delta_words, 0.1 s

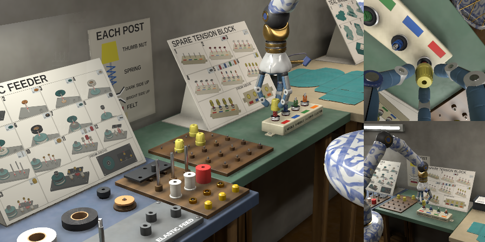R 253 493 1580, 0 100 0, -45 0 -89, 32, tips 0 -24 146, 21 12 146, -21 12 147. Base. Camera 582, -1 32 95, 100 4 0

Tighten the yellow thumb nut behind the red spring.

R right 0 tipaway 0 close 1t500501500i499499500m502499500 B500500500
